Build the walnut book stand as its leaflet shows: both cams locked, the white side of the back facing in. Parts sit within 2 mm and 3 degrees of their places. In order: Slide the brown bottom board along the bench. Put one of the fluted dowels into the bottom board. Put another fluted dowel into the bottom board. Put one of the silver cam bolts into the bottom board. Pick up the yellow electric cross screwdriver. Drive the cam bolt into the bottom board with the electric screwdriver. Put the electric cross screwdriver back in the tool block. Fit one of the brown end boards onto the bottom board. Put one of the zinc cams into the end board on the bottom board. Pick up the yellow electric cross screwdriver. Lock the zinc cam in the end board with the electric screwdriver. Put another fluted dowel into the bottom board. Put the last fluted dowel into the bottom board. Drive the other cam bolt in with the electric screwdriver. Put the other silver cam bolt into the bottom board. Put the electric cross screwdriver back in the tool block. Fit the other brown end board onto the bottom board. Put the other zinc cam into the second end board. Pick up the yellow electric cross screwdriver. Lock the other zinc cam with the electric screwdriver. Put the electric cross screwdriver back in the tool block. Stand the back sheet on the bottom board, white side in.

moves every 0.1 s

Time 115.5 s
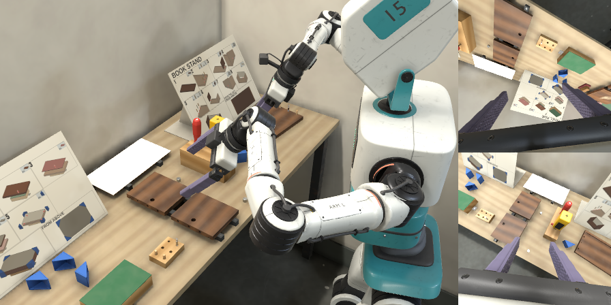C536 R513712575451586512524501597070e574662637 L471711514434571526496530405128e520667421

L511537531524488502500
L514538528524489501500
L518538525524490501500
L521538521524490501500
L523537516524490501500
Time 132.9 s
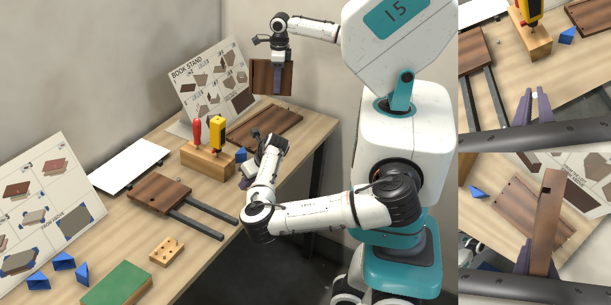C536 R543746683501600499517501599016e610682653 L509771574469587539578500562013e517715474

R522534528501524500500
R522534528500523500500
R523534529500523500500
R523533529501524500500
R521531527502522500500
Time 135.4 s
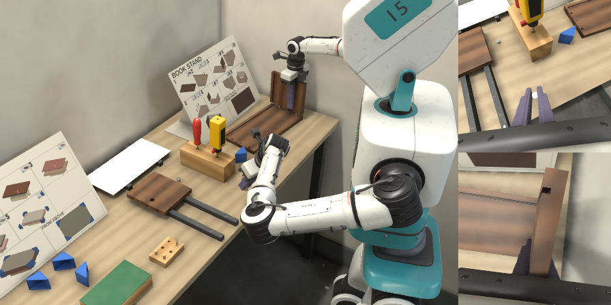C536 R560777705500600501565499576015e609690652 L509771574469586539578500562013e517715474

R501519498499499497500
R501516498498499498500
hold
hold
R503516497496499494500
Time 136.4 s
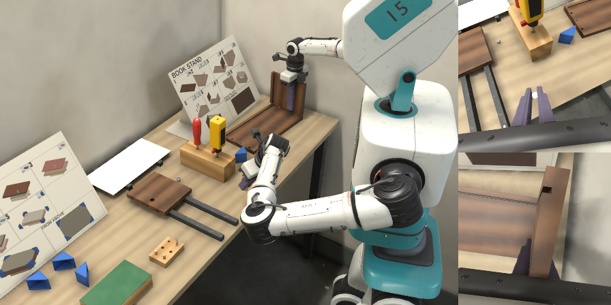C536 R560778705500600500565500576016e608691652 L509771573469586539578500562013e517715474

R501515499499499498500
R498515501503499502500
R501514499498499497500
R504514497494499493500
R501514499499499498500
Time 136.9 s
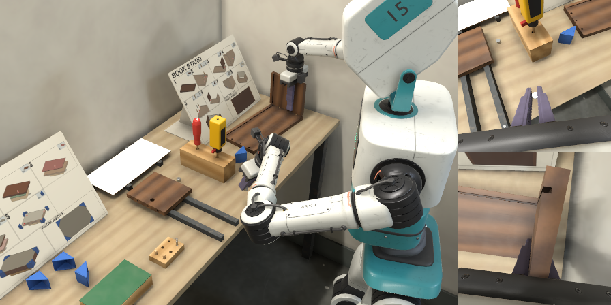C536 R560778705500600500565500576016e607691652 L509771573469586539578500562013e517715474

R498514501503499502500
R501514499498499497500
R504514497494499493500
R501514499499499497500
R499514501502499502500
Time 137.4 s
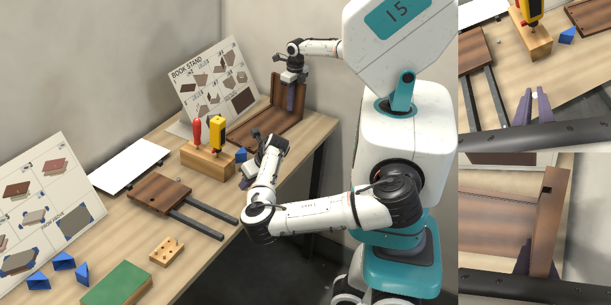C536 R560778705500600500565500576016e608691652 L509771574469587539578500562013e517715474

R501513499498499498500
R504513497495499493500
R501513499498499497500e489502499
R499513501502499502500
R501513499499499497500
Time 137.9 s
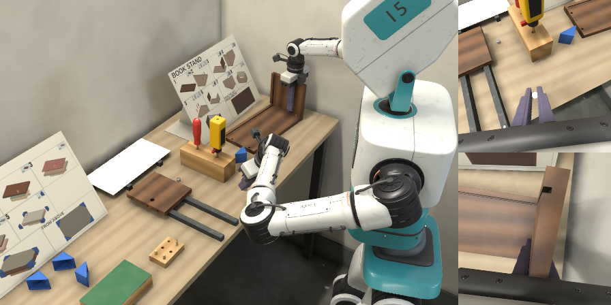C536 R560779705500600500565500576016e609690652 L509771574469587539578500562013e517715474

R504513497495499493500
R501513499498499497500
R499513501502499502500
R501513499499499498500
R504513496495499493500
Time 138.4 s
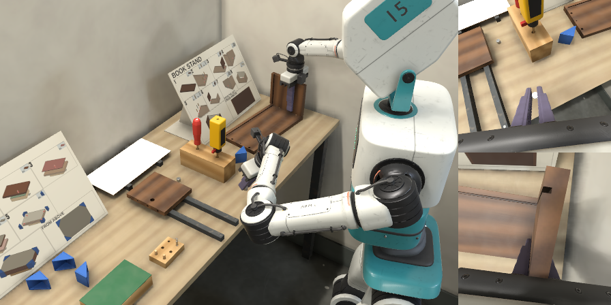C536 R560779705500600500565500576016e608691652 L509771574469586539578500562013e517715474

R501513499498499497500
R498513501502499502500
R499513500501499501500
R501512499499499498500
R501512498498499497500
hold
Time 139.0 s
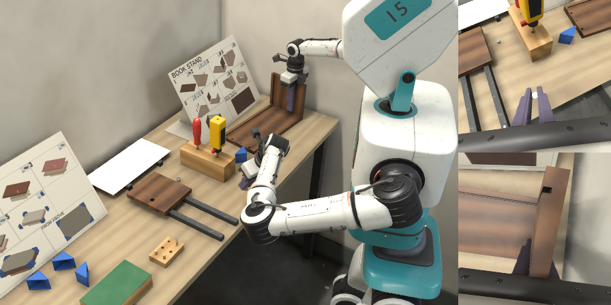C536 R560779705500600500565500576016e608691652 L509771574469587539578500562013e517715474

hold
R503514497496499494500
R504515496494499492500
R501516499498499497500
R499516501502499502500
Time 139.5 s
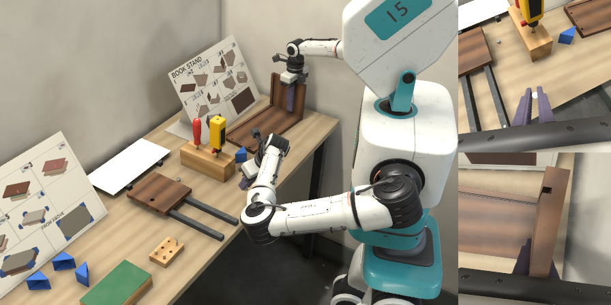C536 R560779705500600500565500576016e607691652 L509771574469586539578500562013e517715474

R501516499499499497500
R504516496495499493500
R501516499498499497500
R499516501502499501500
R501516499499499497500
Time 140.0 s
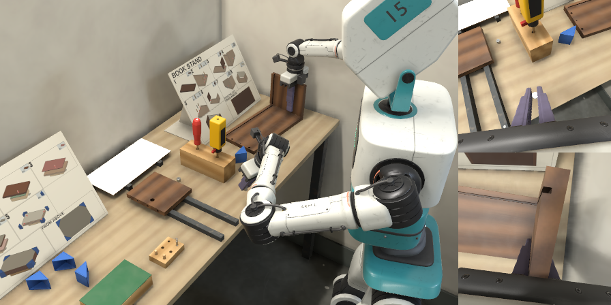C536 R560779705500600500565500576016e608691652 L509771574469586539578500562013e517715474

R504516496495499493500
R501516499498499497500
R499516501502499501500
R502516499499499497500e490503500
R504516496495499493500e472508496
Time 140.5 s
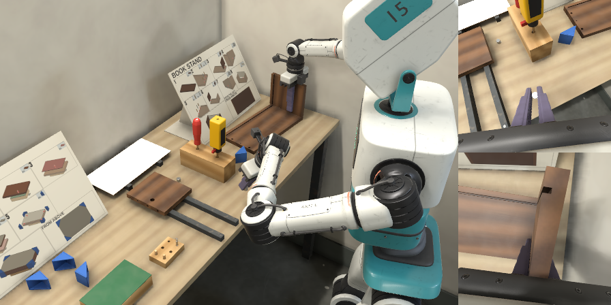C536 R560779705500600500565500576016e608691652 L510771573469586539578500562013e517715474

R501516499498499497500e490504498
R499516501502499501500
R502516499499499497500
R504516496495499493500
R501516499498499497500
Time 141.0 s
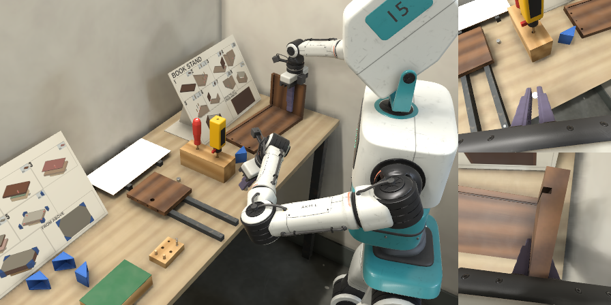C536 R560779705500600500565500576016e607691652 L509771573469586539578500562013e517715474

R499516501502499501500
R502516498499499497500
R504516496495499493500
R501516499498499497500
R499516501502499501500
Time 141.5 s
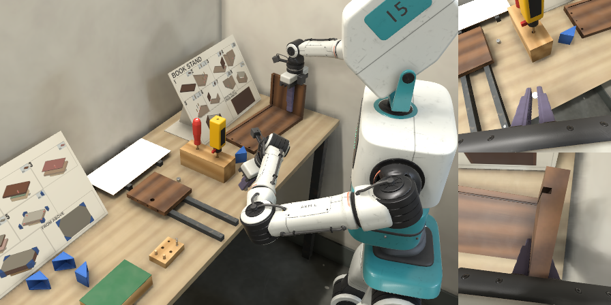C536 R560779705500600500565500576016e607691652 L509771574469586539578500562013e517715474

R502516498499499497500
R504516496495499493500
R501516499498499497500
R499516501502499502500
R499516500501499501500
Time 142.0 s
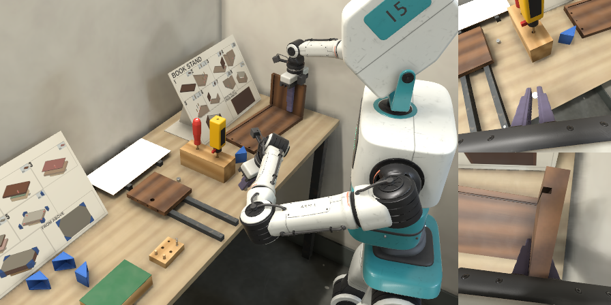C536 R560780705500600501565500576016e608691652 L509771574469587539578500562013e517715474

R501515499499499498500
R501515498498499497500
hold
hold
R504515496495499493500
R505515495493499491500
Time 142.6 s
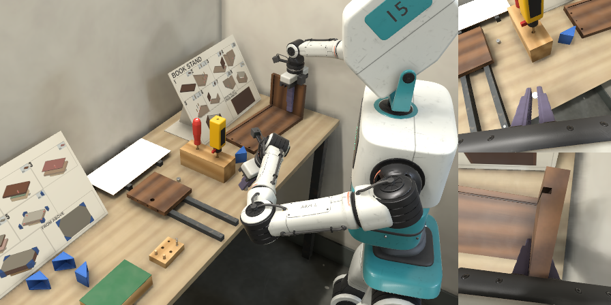C536 R560780705500600500565500576016e607691652 L510771573469586539578500562013e517715474

R503516498497499495500
R499516501502499501500
R499516500503500502500
R502516498498500497500
R505515495493500491500
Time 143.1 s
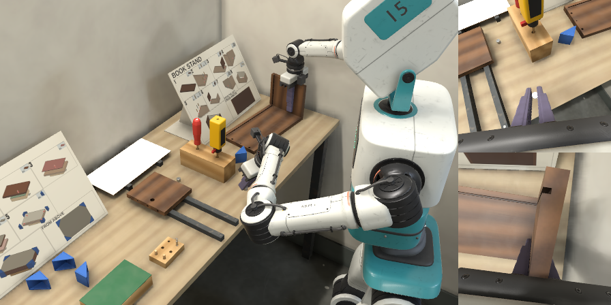C536 R560780705500600500565500576016e607691652 L509771574469586539578500562013e517715474

R503516497496499494500
R500516500501499500500
R499516501503500503500
R502516498499500498500e492502500
R505516496494500492500
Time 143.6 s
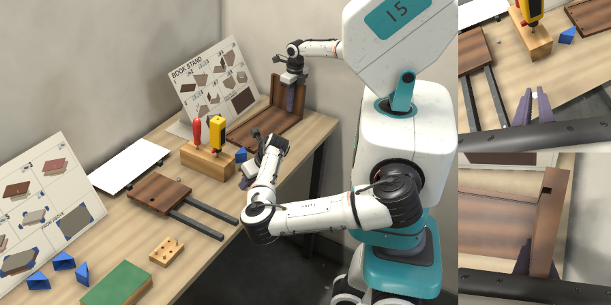C536 R560780705500600500565500576016e607691652 L509771574469586539578500562013e517715474

R504515496495500493500
R501516499500499499500
R499516501503499503500
R501516499500500499500
R504516496495500493500
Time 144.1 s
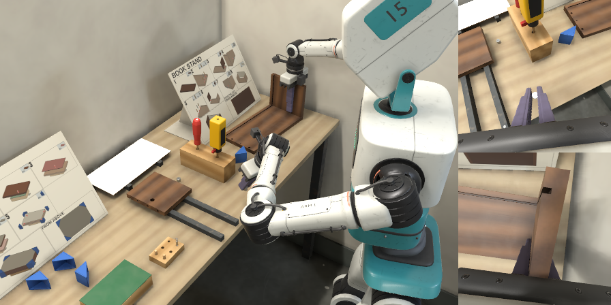C536 R560780705500600501565500576016e607691652 L509771574469586539578500562013e517715474

R505515495494500492500
R502516498498500497500
R499516501503499503500
R500516500501499501500
R503516497496500495500
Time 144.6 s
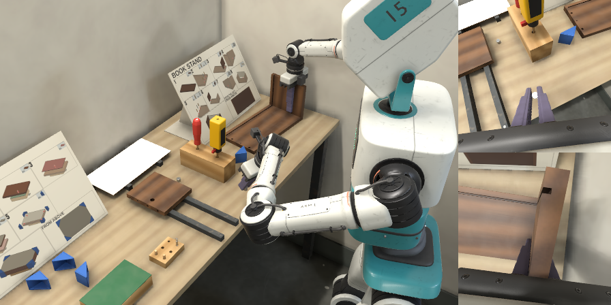C536 R560780705500600501565500576016e607691652 L509771574469586539578500562013e517715474

R505516495493500491500
R503516497497499495500
R500516500502499501500
R499516500503500502500
R502516498499500498500
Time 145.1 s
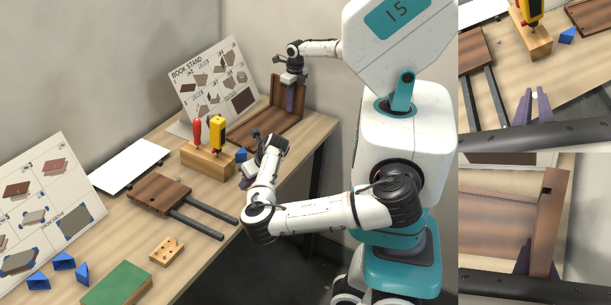C536 R559780705500600501565500576016e607691652 L509771574469587539578500562013e517715474

R505516495493500492500
R504516496495500493500
R501516498500499499500
R499516501504499503500
R500516500502500502500
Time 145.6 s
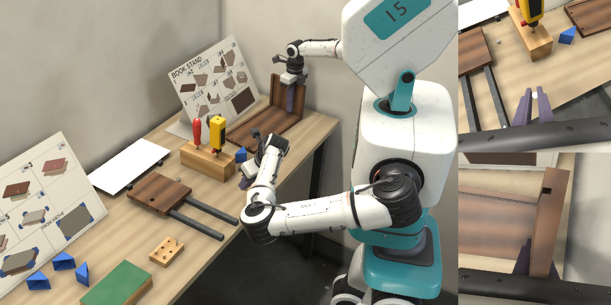C536 R559780705500600501565500576016e607691652 L509771574469587539578500562013e517715474

R501516498499500498500
R501515497498500498500
R502515497
hold
hold
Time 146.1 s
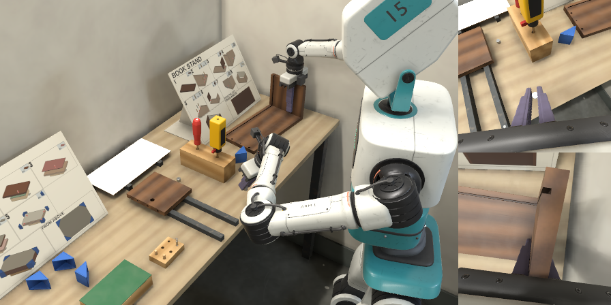C536 R559780705500600500565500576016e607691652 L509771574469586539578500562013e517715474

R505515495495499493500
R506515494493499491500
R504516497497499495500e484504498
R500516500502499501500
R499516500503499503500
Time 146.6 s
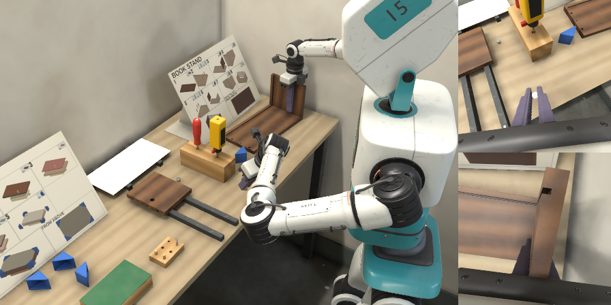C536 R559780705500600500565500576016e606690652 L509771574469586539578500562013e517714474

R502516498499500498500
R505516495494500492500
R504516496495500493500
R502516499500499499500
R499516500503500503500
